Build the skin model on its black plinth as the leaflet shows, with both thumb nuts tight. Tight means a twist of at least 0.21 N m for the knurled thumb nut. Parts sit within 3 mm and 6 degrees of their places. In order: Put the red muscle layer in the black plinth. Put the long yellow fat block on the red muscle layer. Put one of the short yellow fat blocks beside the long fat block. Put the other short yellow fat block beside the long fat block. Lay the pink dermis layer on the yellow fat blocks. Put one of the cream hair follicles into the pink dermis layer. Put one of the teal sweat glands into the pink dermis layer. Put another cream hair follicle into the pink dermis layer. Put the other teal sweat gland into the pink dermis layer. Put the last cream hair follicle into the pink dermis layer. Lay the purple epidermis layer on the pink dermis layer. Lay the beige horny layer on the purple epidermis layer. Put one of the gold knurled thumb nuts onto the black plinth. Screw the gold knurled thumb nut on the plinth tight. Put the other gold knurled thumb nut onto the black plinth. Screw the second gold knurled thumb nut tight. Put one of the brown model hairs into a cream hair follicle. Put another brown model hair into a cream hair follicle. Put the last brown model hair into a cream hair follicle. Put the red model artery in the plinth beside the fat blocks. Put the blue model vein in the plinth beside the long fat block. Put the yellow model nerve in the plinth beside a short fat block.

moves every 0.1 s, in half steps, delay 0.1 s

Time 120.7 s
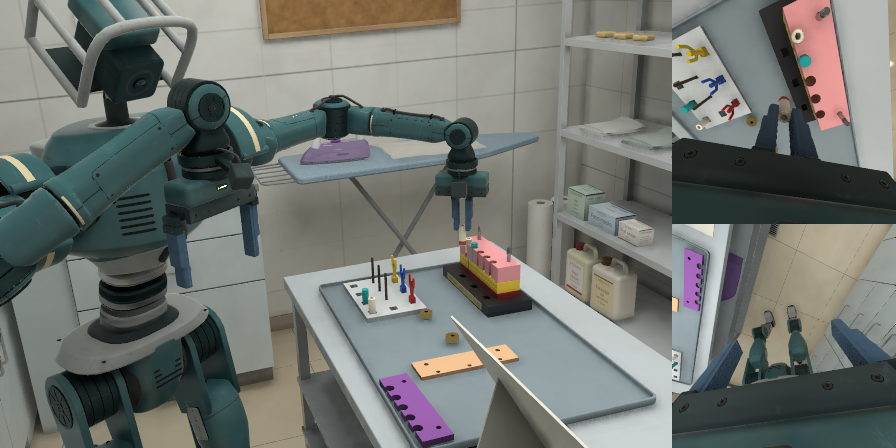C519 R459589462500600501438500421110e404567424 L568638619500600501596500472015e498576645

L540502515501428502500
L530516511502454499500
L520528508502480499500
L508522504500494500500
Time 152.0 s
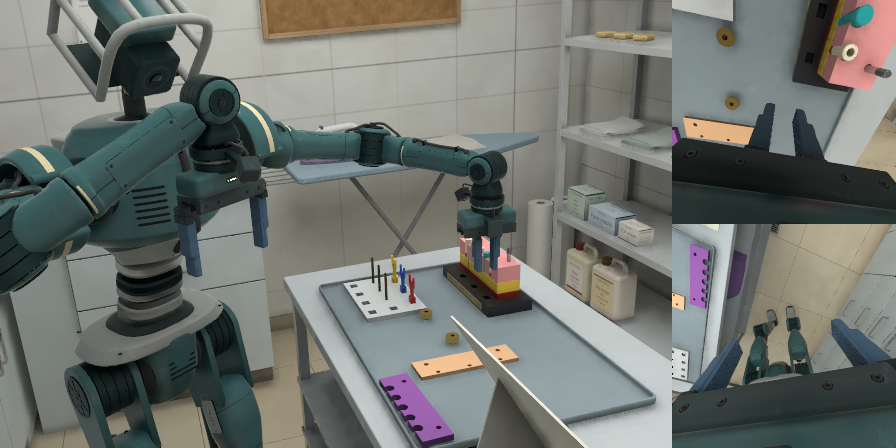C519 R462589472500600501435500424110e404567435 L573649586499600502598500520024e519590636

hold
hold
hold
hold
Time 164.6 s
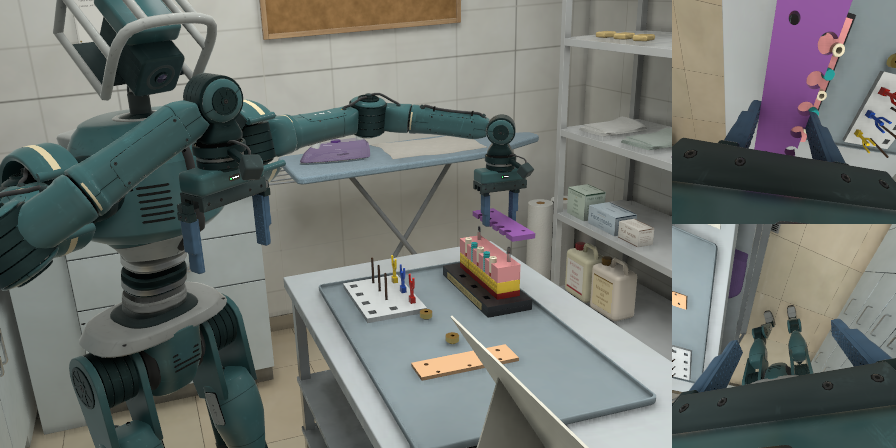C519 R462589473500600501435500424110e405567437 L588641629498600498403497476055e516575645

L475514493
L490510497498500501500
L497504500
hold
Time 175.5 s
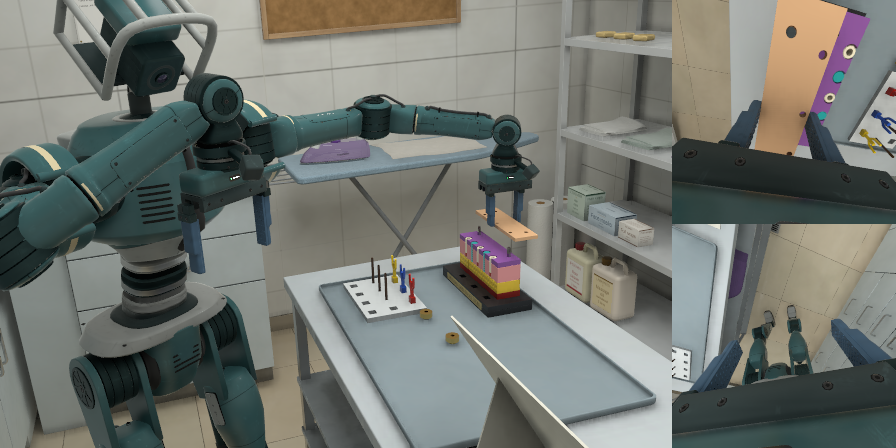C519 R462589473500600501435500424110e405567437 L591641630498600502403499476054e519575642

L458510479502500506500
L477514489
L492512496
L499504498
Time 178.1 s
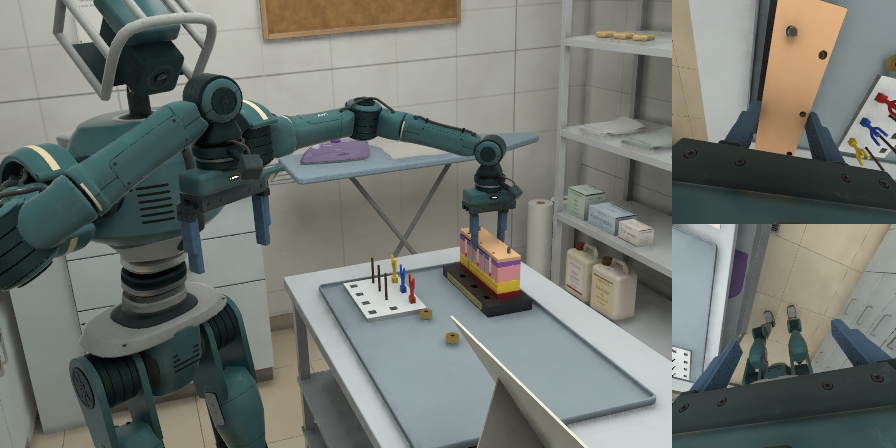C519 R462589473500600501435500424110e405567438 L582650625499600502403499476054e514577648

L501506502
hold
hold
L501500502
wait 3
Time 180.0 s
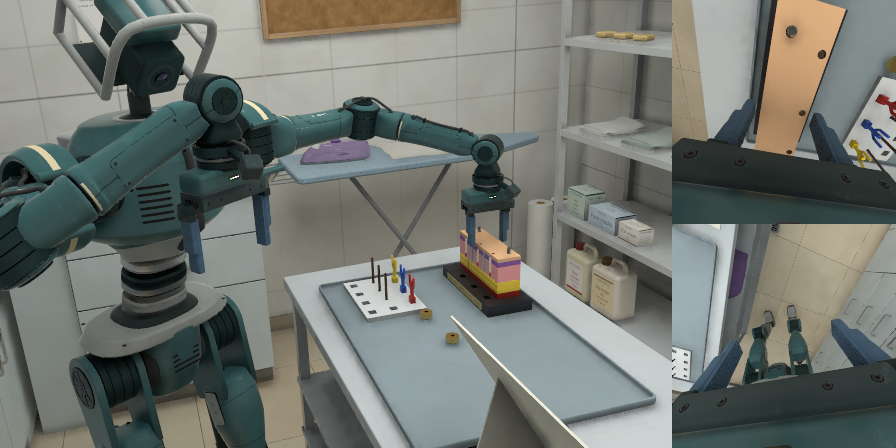C519 R462589473500600501435500424110e405567438 L582649625500600500403500476067e513577649

L445472458501478502480
L427492442501470502500
L416514434500466500500
L416540434500466500500
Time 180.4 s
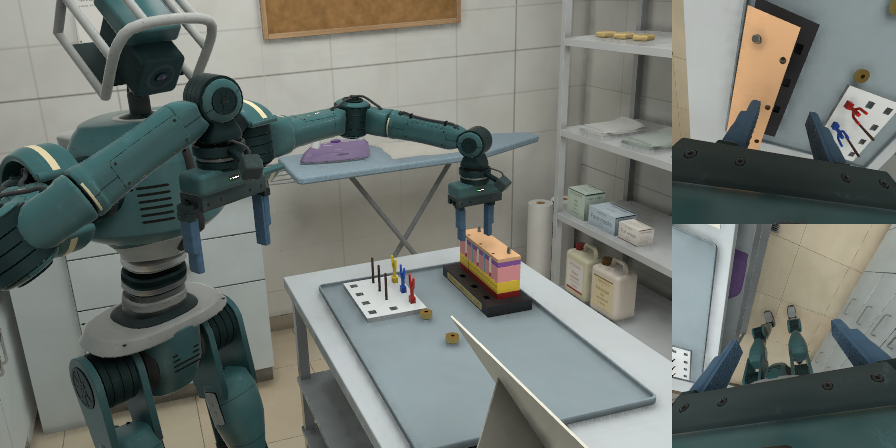C519 R462589473500600501435500424110e405567438 L571644616500600501407500462052e508577654

L422560438500470503500
L431574444500474503500
L436582448498476501500
L443576455498478501500
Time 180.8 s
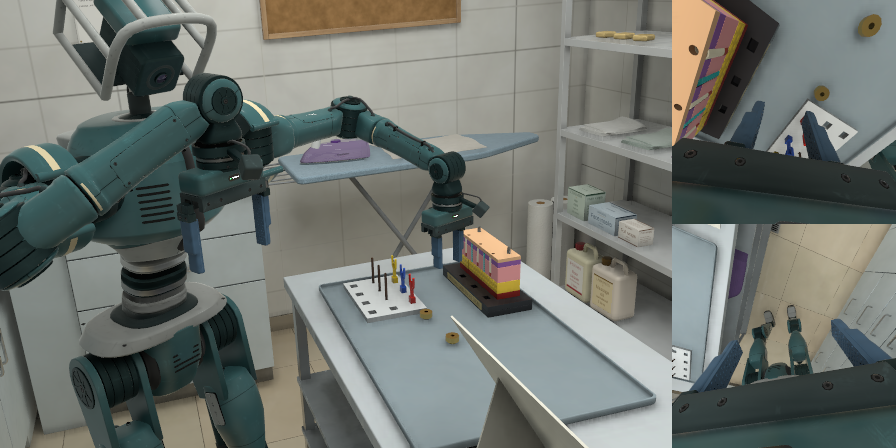C519 R462589473500600501435500424110e405567438 L554655603499600501418500442047e506577656

L452564463498480501500
L463548472500486500500
L476532483500492500500
L490514493
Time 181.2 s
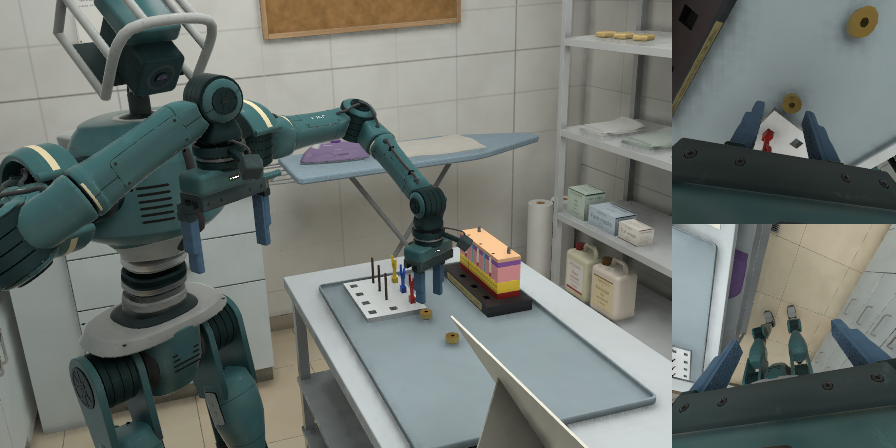C519 R462589473500600501435500424110e405567438 L543669595499600501427500431047e510579652

L498504497500498500500
hold
hold
L500516500497500500500
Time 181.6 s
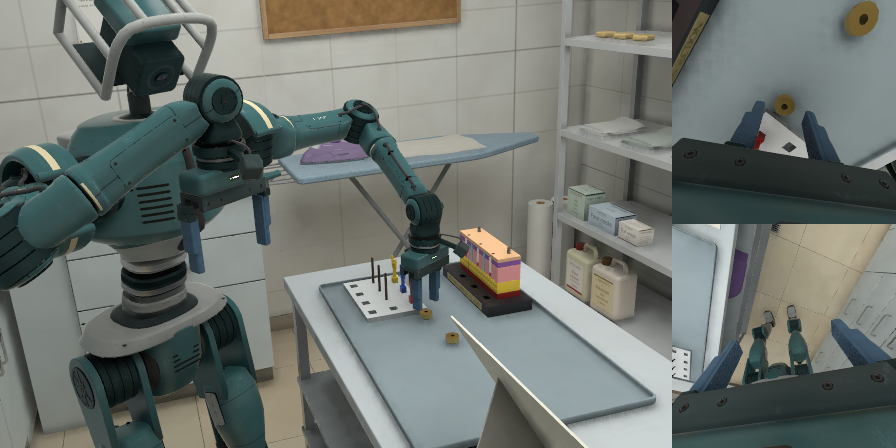C519 R462589473500600501435500424110e405567438 L541671594499600501429500430047e511579651

L500532500
L500536500
L500530500
L500518500
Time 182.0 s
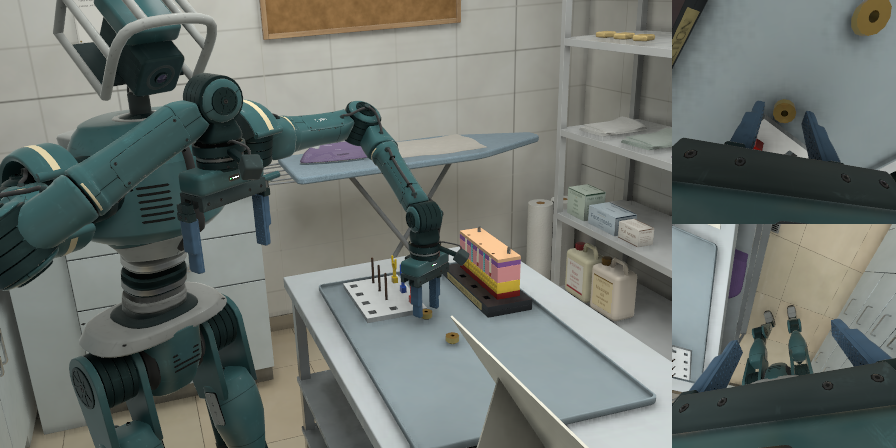C519 R462589473500600501435500424110e405567438 L541677594499600500429499430047e513580649

hold
hold
L500500500500500500472
hold
hold
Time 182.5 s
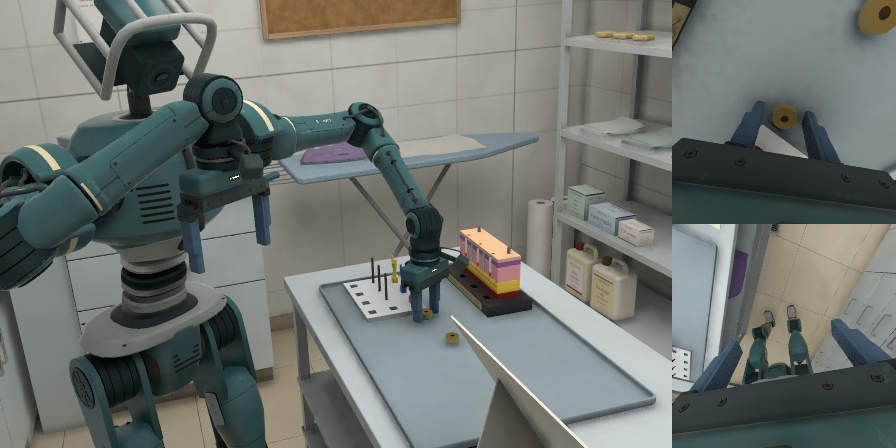C519 R462589473500600501435500424110e405567437 L541679594499600500429499430046e514580648

hold
hold
hold
hold
L500500500500500500492
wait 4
L500478500
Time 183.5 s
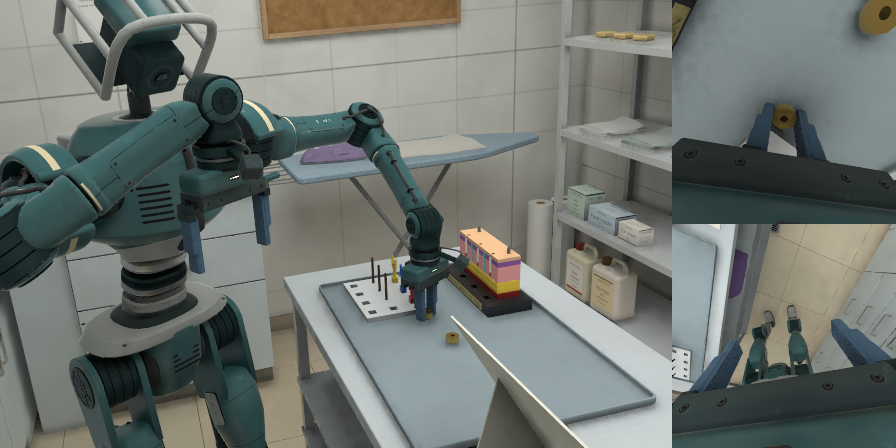C519 R462589473500600501435500424110e405567438 L541679594499600500429499430026e514580648

L500450500
L501426504500494500500
L503412508500486500500
L513412518500472500500
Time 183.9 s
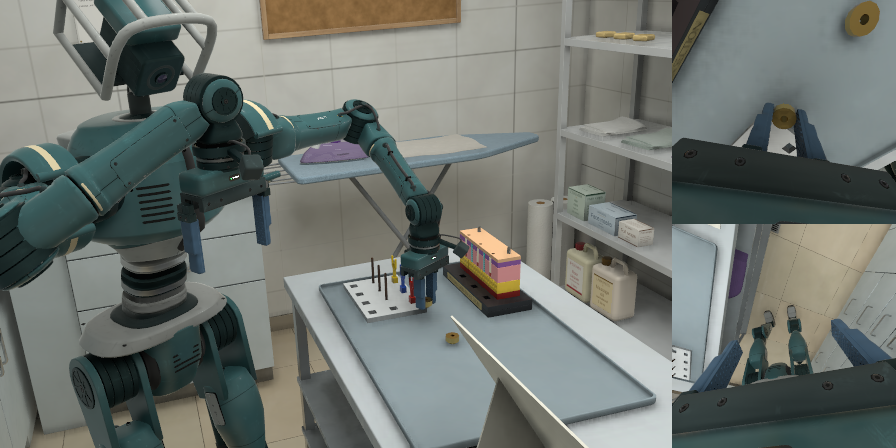C519 R462589473500600501435500424110e405567438 L542669594500600500430500428026e510579652

L521422529500456500500e465498527
L524448537498438501500e472504522
Re503502500 L528468539498426501500e480504517
L529480541500424500500e484500509
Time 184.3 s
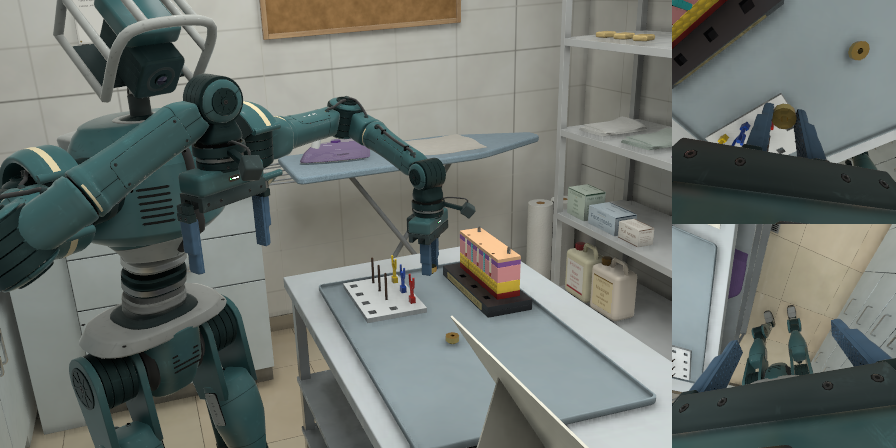C519 R462589473500600501435500424110e405567438 L545653600500600499457499410026e503578658

L529484541500424500500e486502508
L527484542500422500500
L527484542500424500500
L529484541500422500500
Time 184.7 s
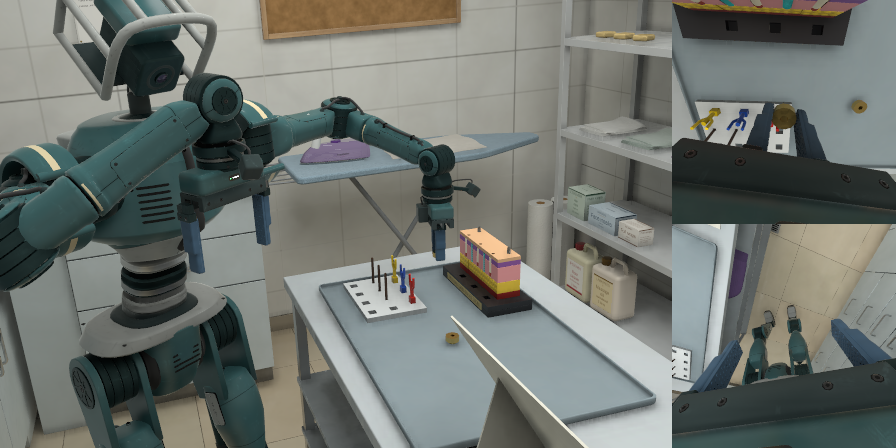C519 R462589473500600501435500424110e405567437 L552649608500600499513499401026e500578661

L529484541500422500500
L529484541500422500500
L530484542502424499500
L530484542502424499500e497504500
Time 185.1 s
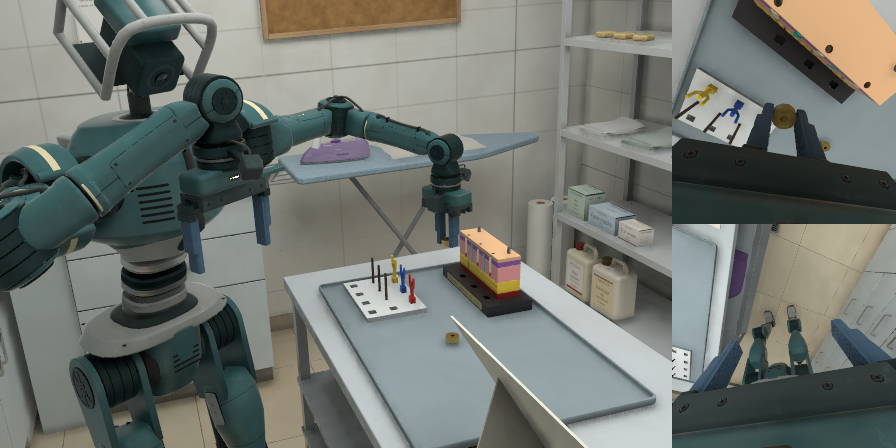C519 R462589473500600501435500424110e405567437 L558646617501600499566499425026e498578662

L529484541500422500500e502506499
L529486541500422500500e503504498
L530486542500422500500
L530486542500422500500
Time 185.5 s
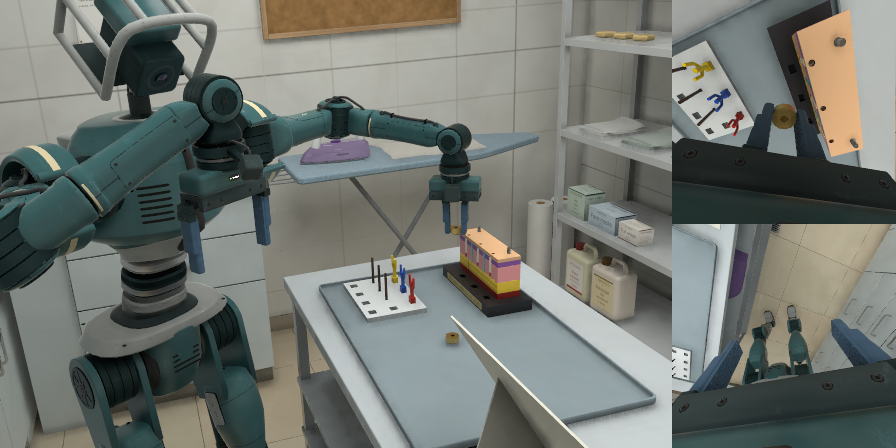C519 R462589473500600501435500424110e405567438 L564642627501600500596499474026e498578662

L527488542500422500500
L527490542502422499500
L529494541502424499500
L528498539500426500500
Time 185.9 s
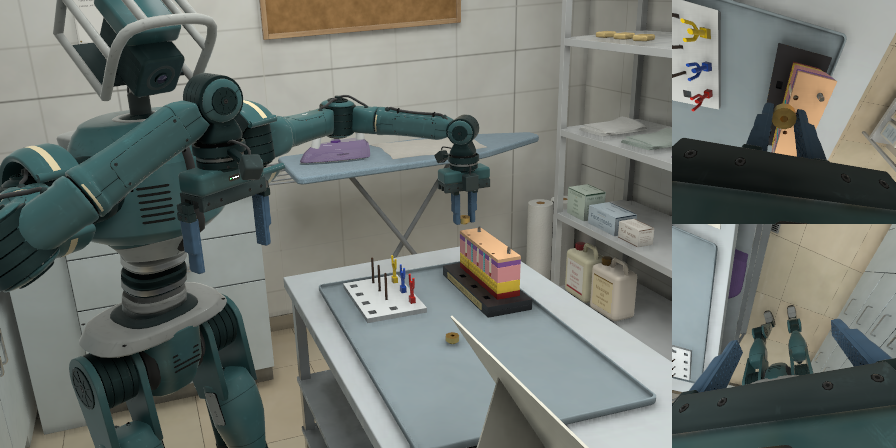C519 R462589473500600501435500424110e405567438 L570640635500600501597499525026e500578660

L527502537500428500500
L522508531500444500500
L515512521500464500500
L505508511502482499500
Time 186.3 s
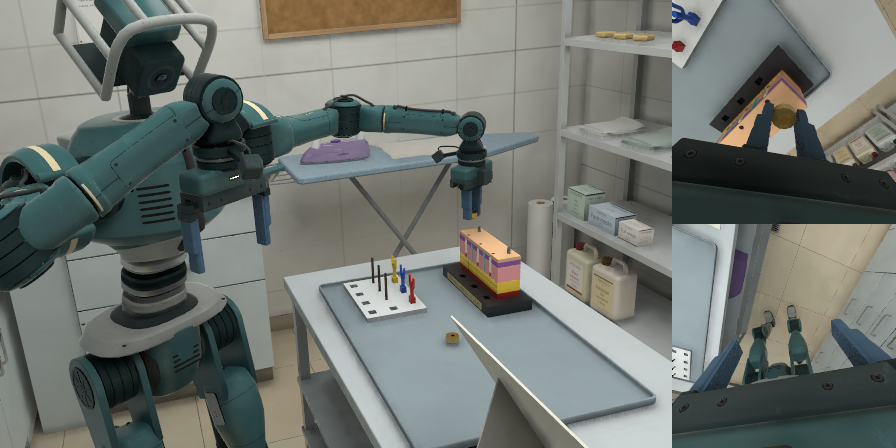C519 R462589473500600501435500424110e405567438 L577640644500600501567499575026e504577658

L501502502502494499500
hold
hold
L509500491500500503500
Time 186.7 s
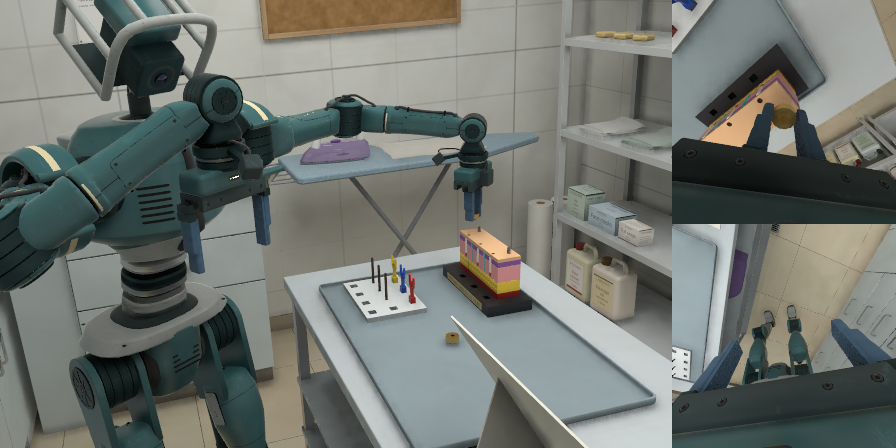C519 R462589473500600501435500424110e405567438 L577641645500600502560499580026e504577657

L518502484501502504500
L517508486
L509512491
L503508498
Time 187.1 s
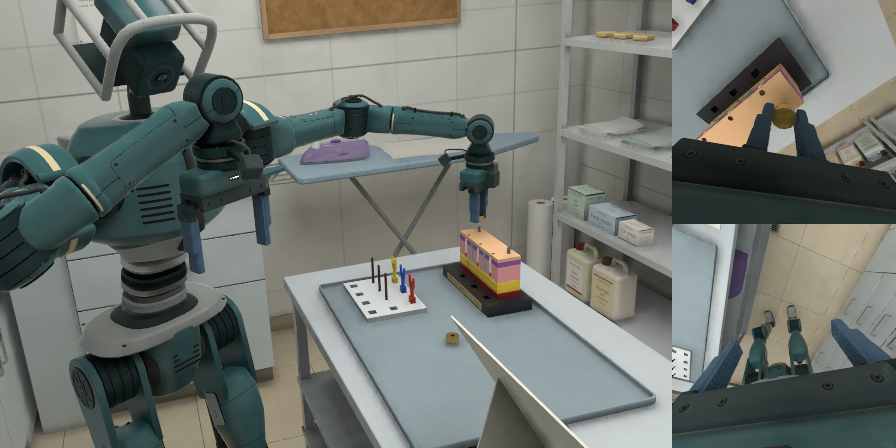C519 R462589473500600501435500424110e405567438 L580642643498600502561500579026e508577654

hold
hold
hold
L500504500
L500506500
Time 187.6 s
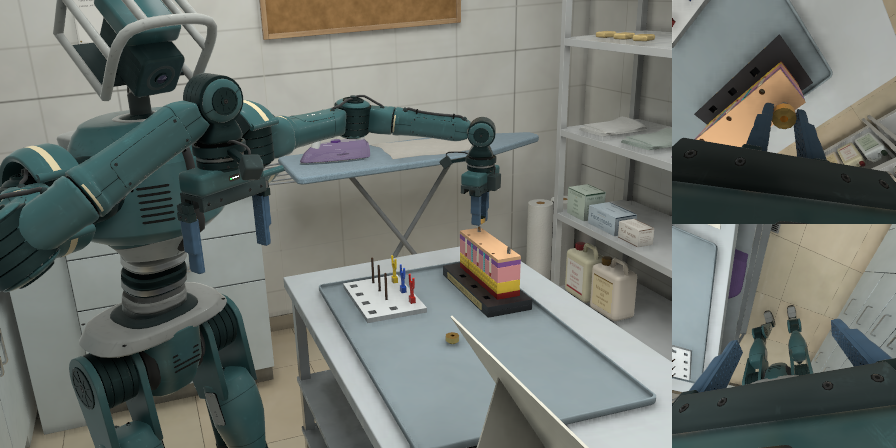C519 R462589473500600501435500424110e405567438 L581643642498600502561499579026e508577654

L502506499
L500506500
L499506498
L500506500
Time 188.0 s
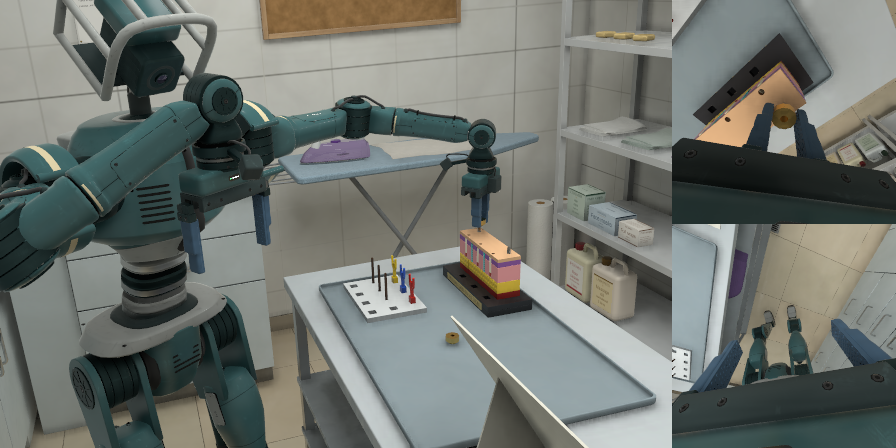C519 R462589473500600501435500424110e405567438 L581645642498600502561499579026e509577653

L500506500
L500508500
L500510500
L500508500
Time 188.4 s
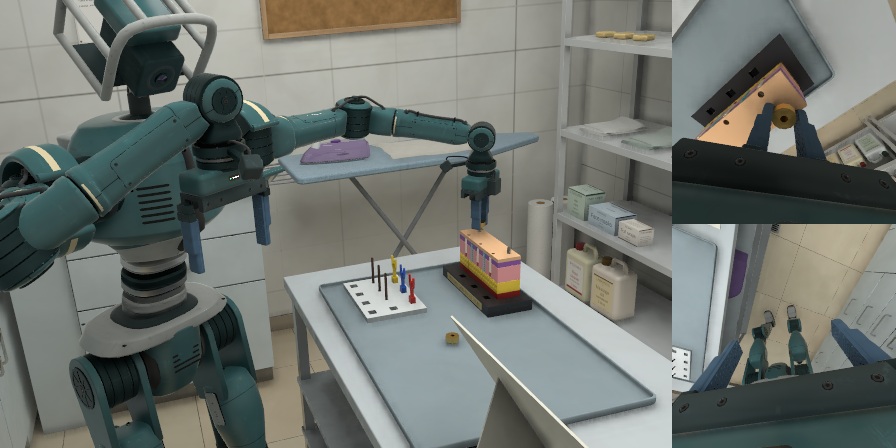C519 R462589473500600501435500424110e405567438 L581646642498600502561500579026e509577653

hold
L502500499
hold
hold
L502500499500512500507
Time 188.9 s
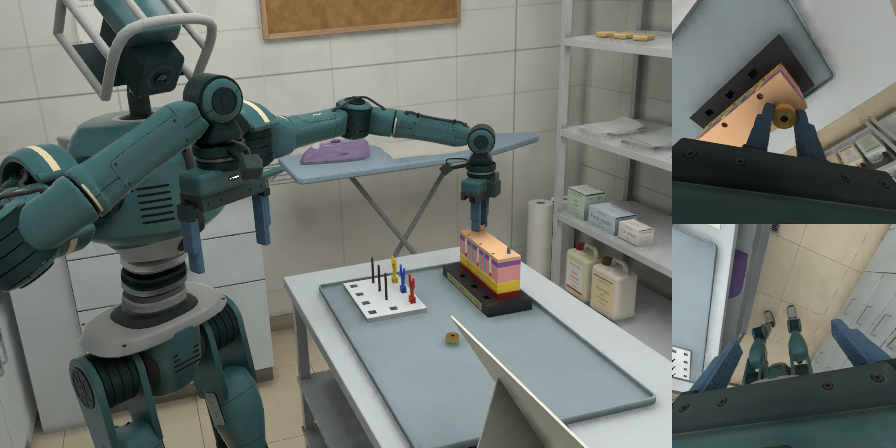C519 R462589473500600501435500424110e405567438 L580647642498600502561500579026e509577653

L502500499500528500500
L502500499500560500500
L502500499498590501500
L502500499497604502500
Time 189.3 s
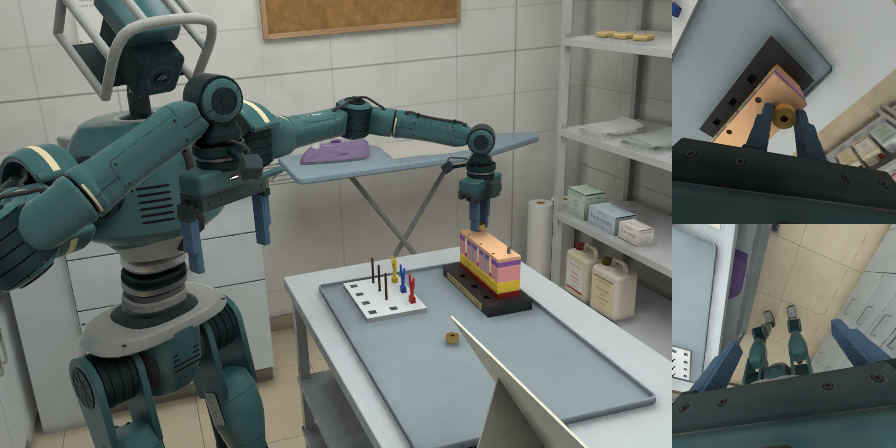C519 R462589473500600501435500424110e405567438 L580647642498600503577500564027e509577653

L502500499497604502500
L502500499498604501500
L502500499498606501500
L502500499497608502500
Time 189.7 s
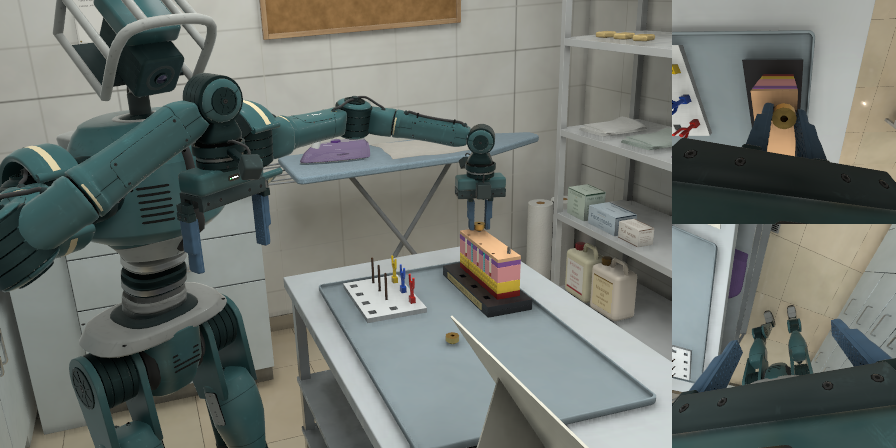C519 R462589473500600501435500424110e405567438 L580647642498600502600502501027e509577653

L502500499498606504500
L502500499498604501500
L502500499498608501500
L503500498498608501500
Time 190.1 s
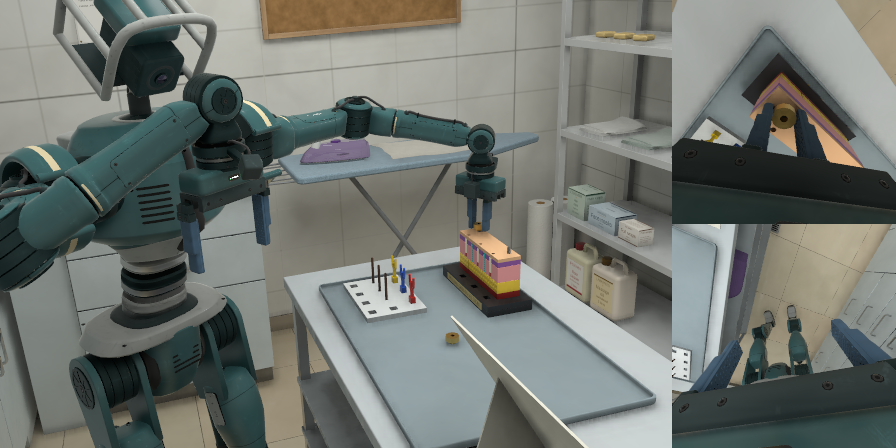C519 R462589473500600501435500424110e405567438 L580647642498600502564503423027e509577653

L503500498498606501500
L503500498498606501500
L503500498498608501500
L503500498498606501500
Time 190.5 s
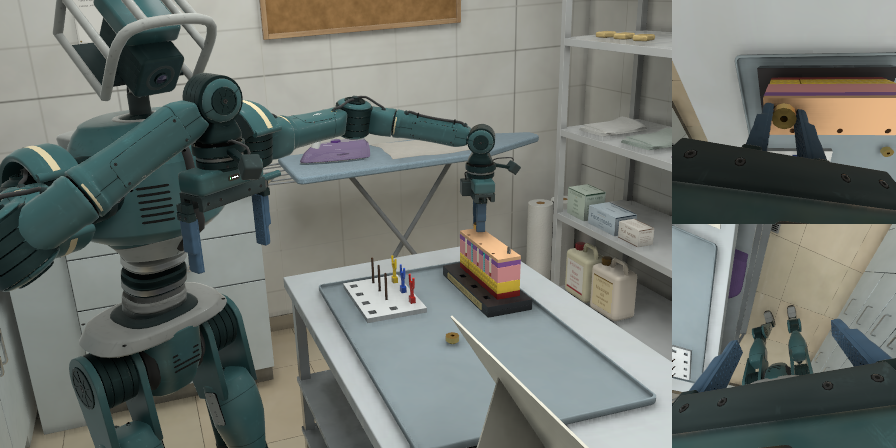C519 R462589473500600501435500424110e405567438 L580647642498600502491502400027e509577653

L503500498498606501500
L503500498497606502500
L503500498497606502500
L503500498497606502500
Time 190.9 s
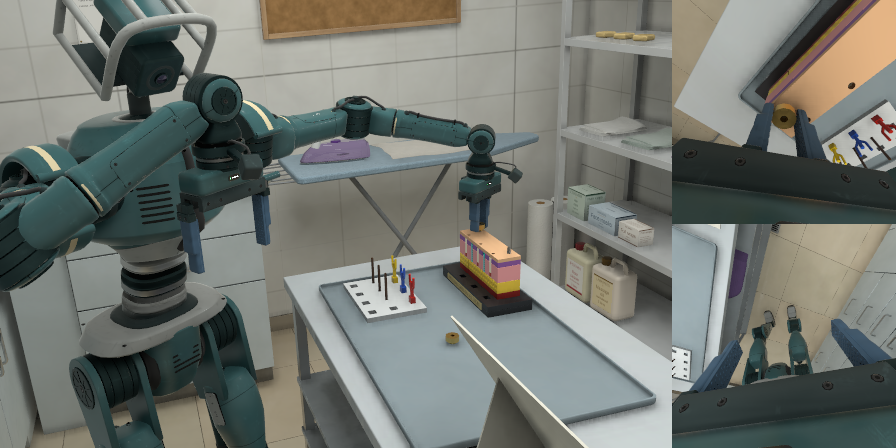C519 R462589473500600501435500424110e405567438 L580647643498600503423500436027e509577653

L503500498498606501500
L503498498498606501500
L502498496497608502500
L500498497497606502500
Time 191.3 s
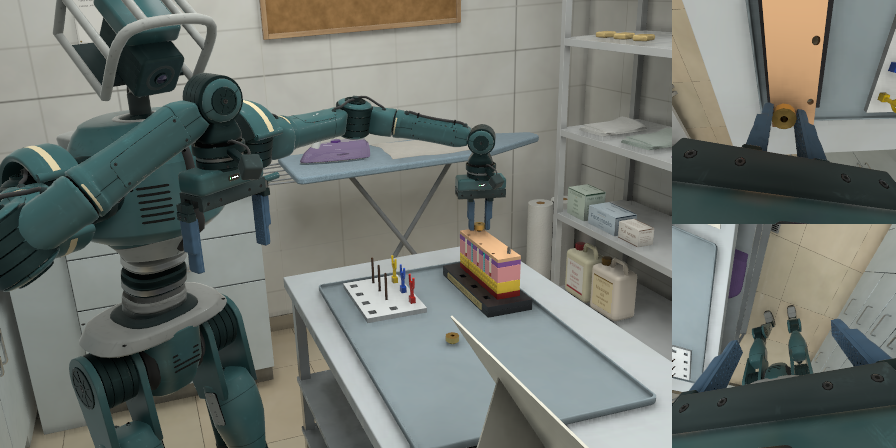C519 R462589473500600501435500424110e405567438 L580648643498600503401498510027e509577653

L500498497497606502500
L502498499498606501500
L502498499498600501500
L502498499498572501500
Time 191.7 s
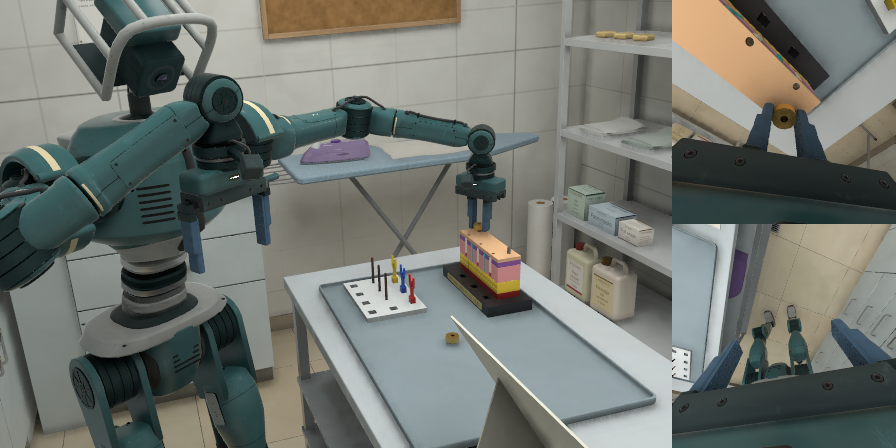C519 R462589473500600501435500424110e405567438 L580648643498600503438497578027e509577653

L500498497498544501500
L500498497500520500500
hold
hold
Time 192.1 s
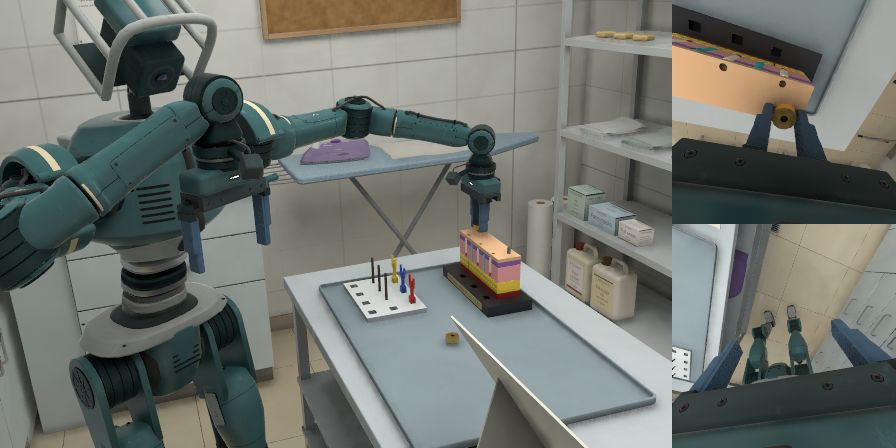C519 R462589473500600501435500424110e405567438 L580648643498600503470497595027e509577653

L502500499500488500514
L502500499500470500509
L502500499502436499500
L500500500502404499500
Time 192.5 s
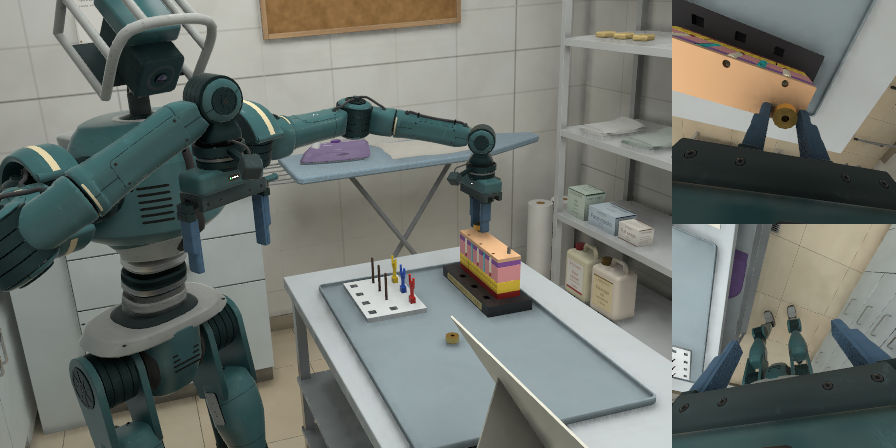C519 R462589473500600501435500424110e405567438 L581647642498600502462497592036e509577653

L500500500502390499500
L498500501503388498500
L500500500503390498500
L500500500500388497500
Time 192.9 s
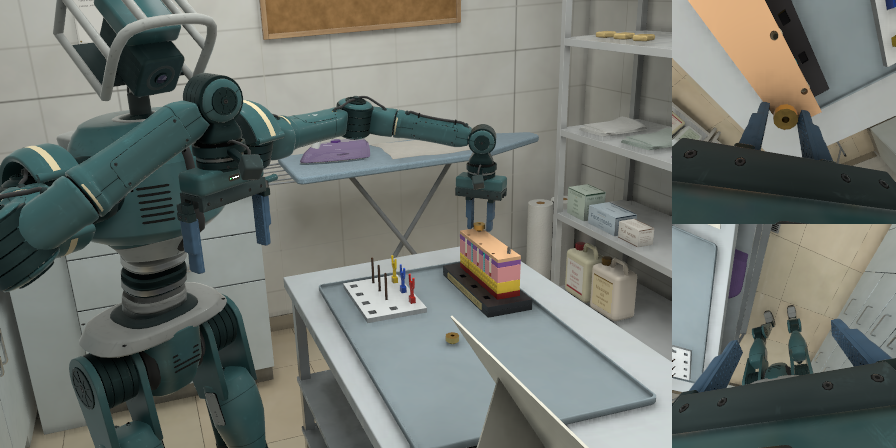C519 R462589473500600501435500424110e405567438 L581648642498600503409497540036e509577653

L500500500500388497500
L498500501502388499500
L500500500502390499500
L500500500502390499500
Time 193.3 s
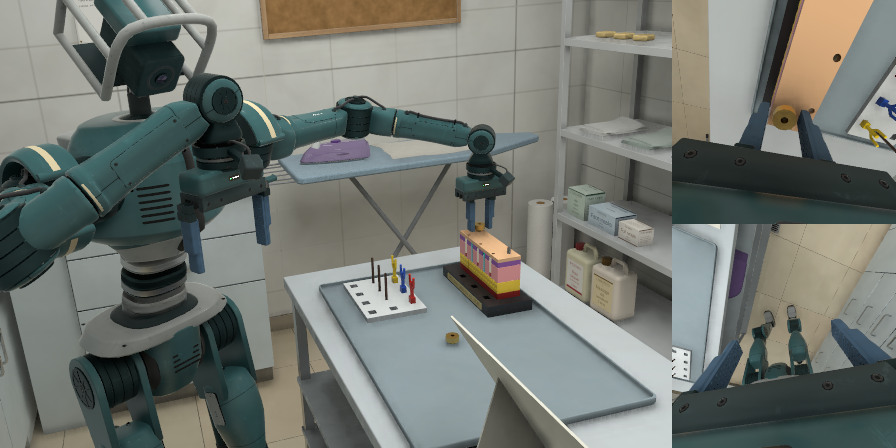C519 R462589473500600501435500424110e405567438 L581647642498600502409499459036e509577653

L500500500502390499500
L500500500503388498500
L500500500503388498500
L500500500500388497500
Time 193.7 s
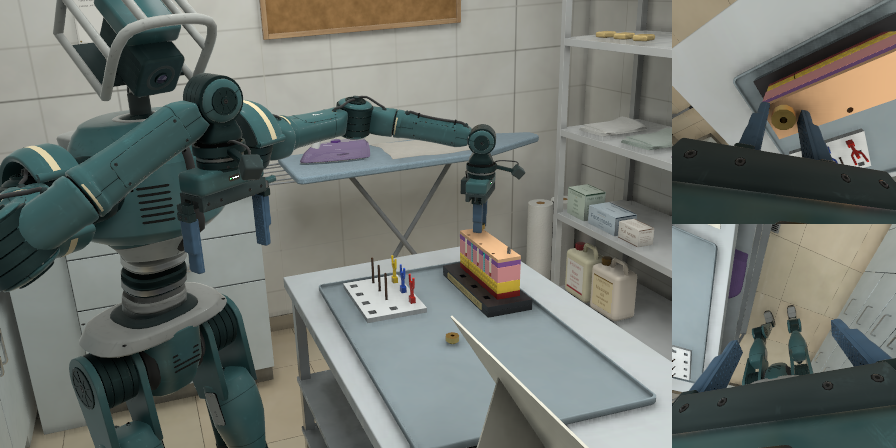C519 R462589473500600501435500424110e405567438 L581648642498600503469502405036e509577653

L500500500500390497500
L500500500502388499500
L500500500502390499500
L500500500502390499500
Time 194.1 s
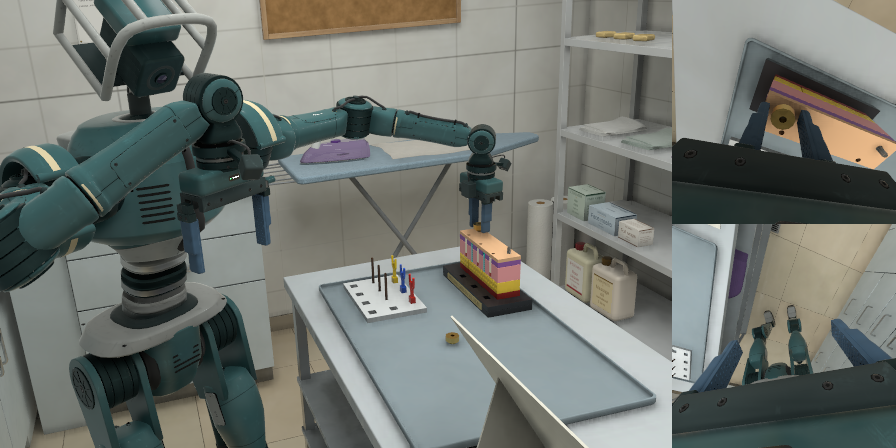C519 R462589473500600501435500424110e405567438 L581648642498600503550503414036e509577653

L500500500502390496500
L500500500502388496500
L500500500502390499500
L500500500502390499500
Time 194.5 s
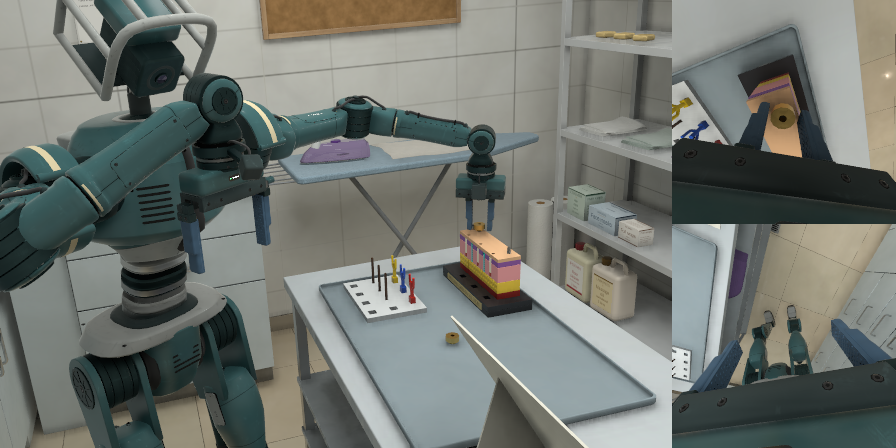C519 R462589473500600501435500424110e405567438 L581648642498600503595503469036e509577653

L500500500502388499500
L500500500502394496500
L500500500500422497500
L500500500500456500488
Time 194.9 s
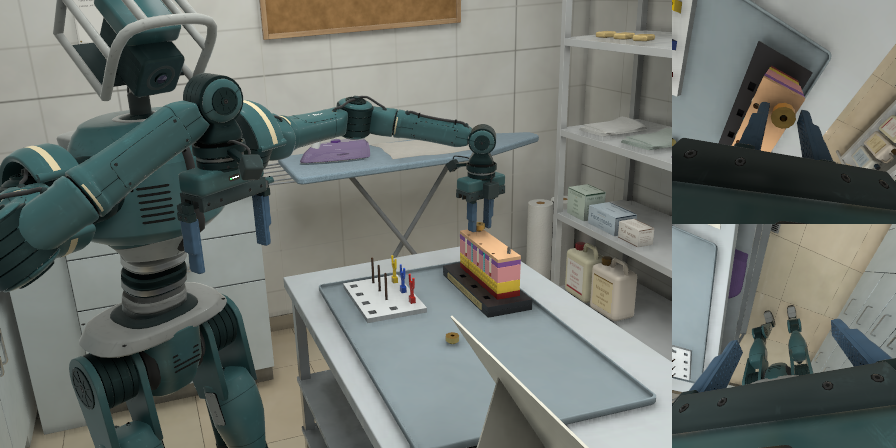C519 R462589473500600501435500424110e405567438 L581648642498600503582500557036e509577653

L500500500500492500500
L500500500500522500500
L500500500500560500500
L500500500498588501500
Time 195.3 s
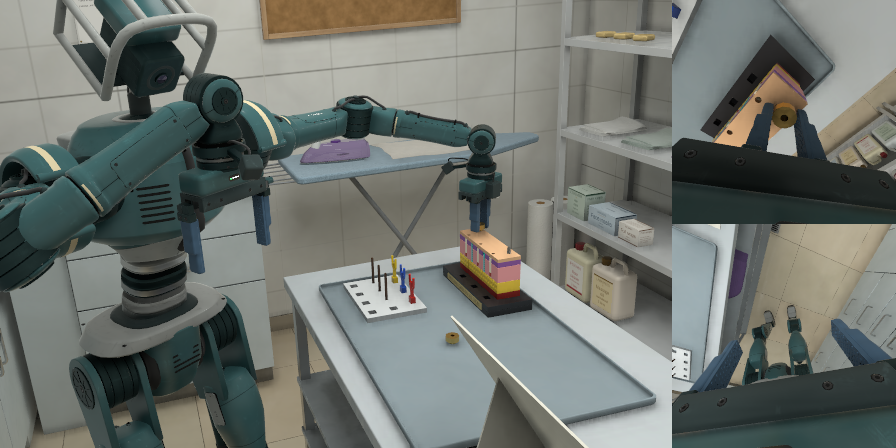C519 R462589473500600501435500424110e405567438 L581648642498600502575500566027e509577653

L500500500498600501500
L501500502500602503500
L501500502500604503500
L501500502500602503500
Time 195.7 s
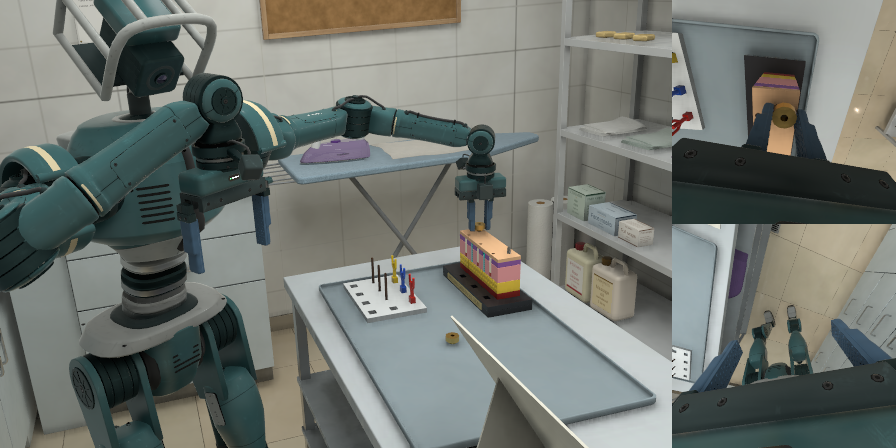C519 R462589473500600501435500424110e405567438 L580648642498600503600502501027e509577653

L503500500498602501500
L503500500497604502500
L503500500498604501500
L503500500498602501500
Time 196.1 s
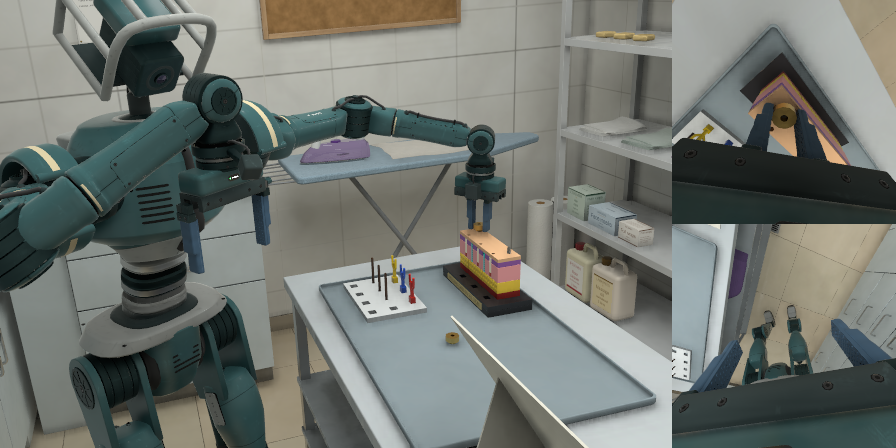C519 R462589473500600501435500424110e405567438 L580648642498600502572503431027e509577653

L504500499498602501500
L504500499498604501500
L504500499498604501500
L504500499498604501500
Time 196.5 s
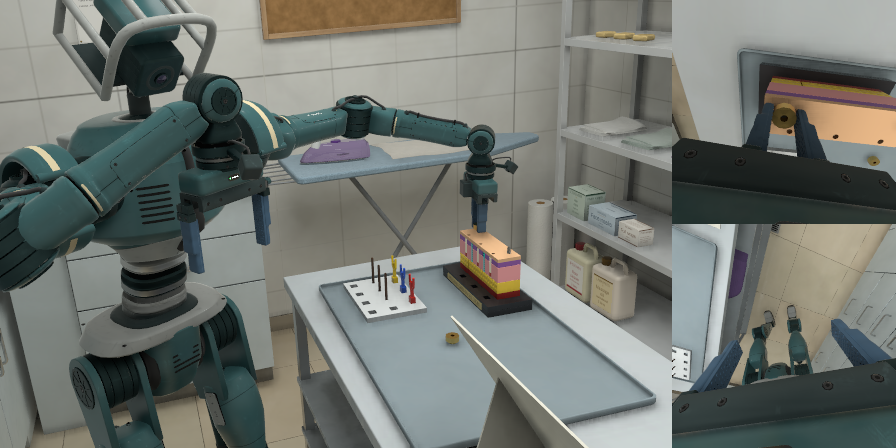C519 R462589473500600501435500424110e405567438 L580648642498600503504503400027e509577653

L503500498498604501500
L503500498498604501500
L503500498498604501500
L503498498497604502500
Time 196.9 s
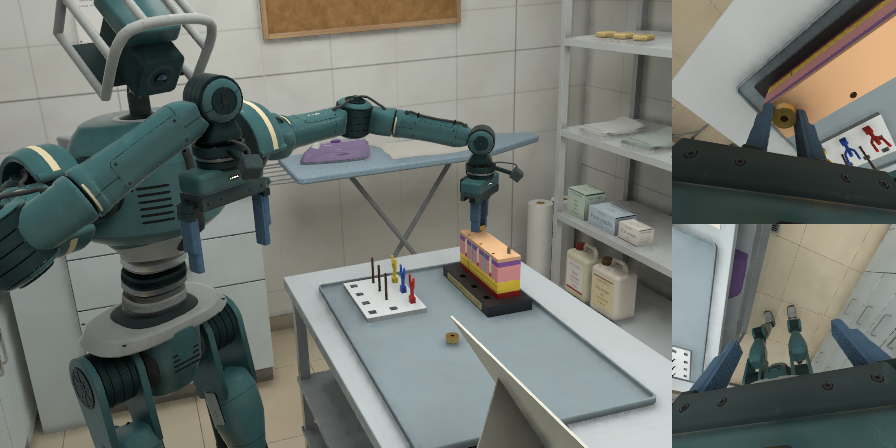C519 R462589473500600501435500424110e405567438 L580648643498600503433501426027e509577653

L502498496497604502500
L502500496497602502500
L502500496497602502500
L502498496497602502500
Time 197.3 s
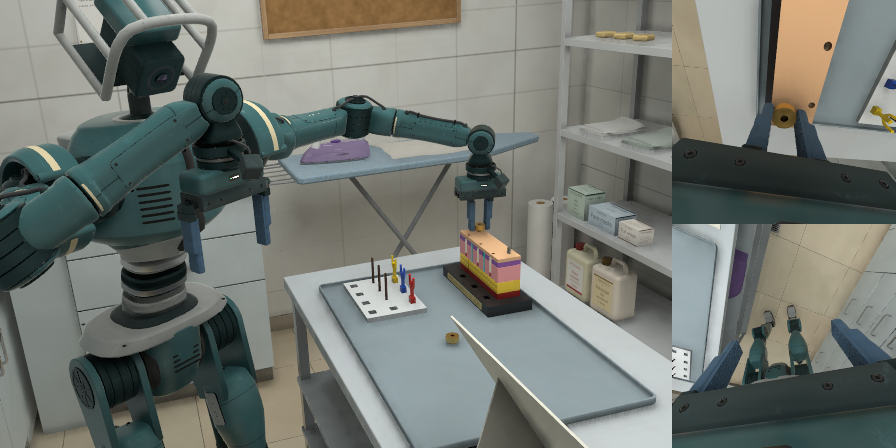C519 R462589473500600501435500424110e405567438 L580648643498600503400498495027e509577653

L502498496497604502500
L502498496497602502500
L500498497498602501500
L500498497498596501500
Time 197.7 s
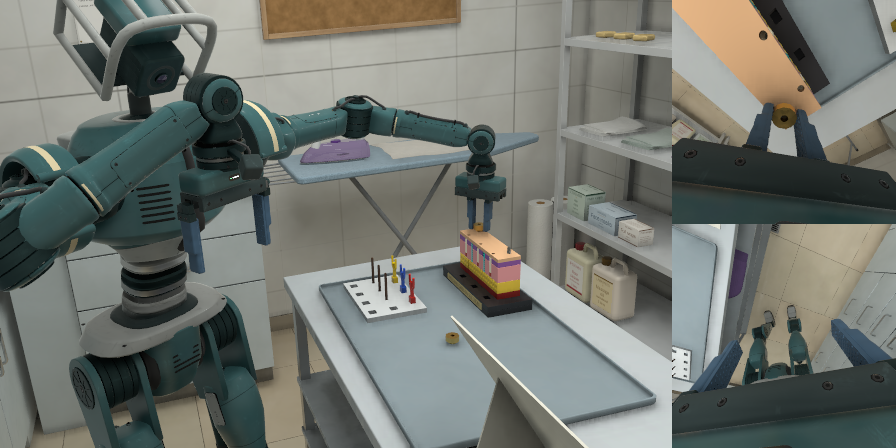C519 R462589473500600501435500424110e405567438 L581648643498600503419497558027e509577653

L500498497498572501500
L500498497498544501500
L500498497500520500500
hold
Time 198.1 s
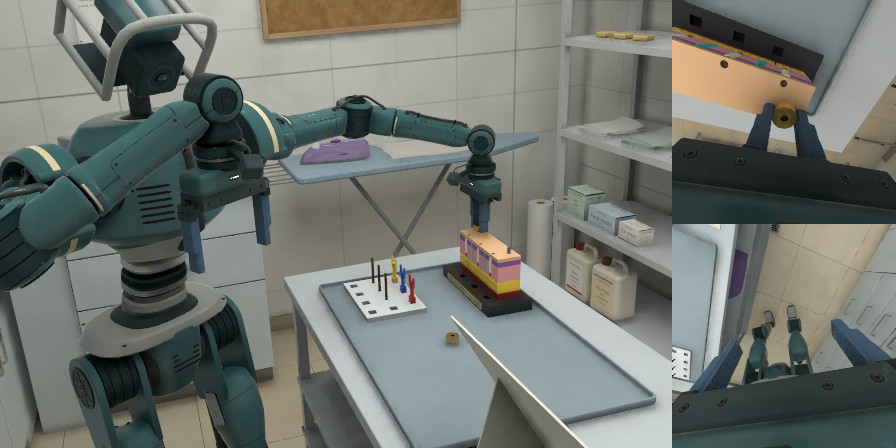C519 R462589473500600501435500424110e405567438 L581648643498600502469497595027e509577653

hold
L500498497500488500514
L500500497500470500509
L500500500502436499500
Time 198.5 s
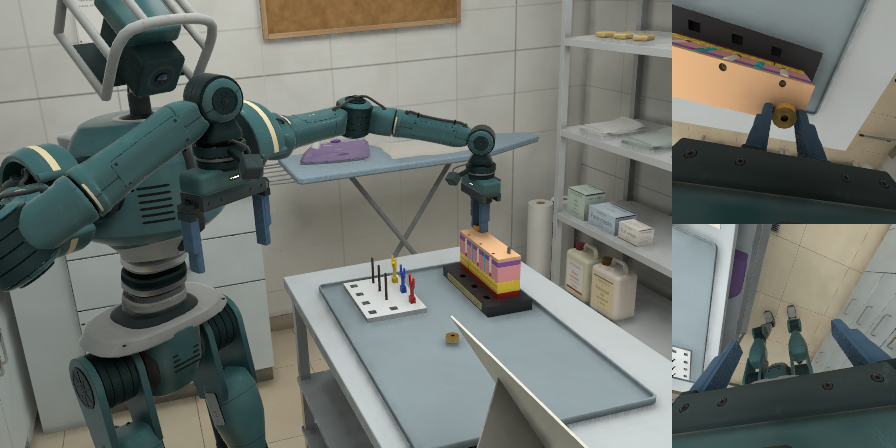C519 R462589473500600501435500424110e405567438 L581648642499600502469497595032e509577653

L498500501502406499500
L498500501502390499500
L500500500502388499500
L500500500502390499500
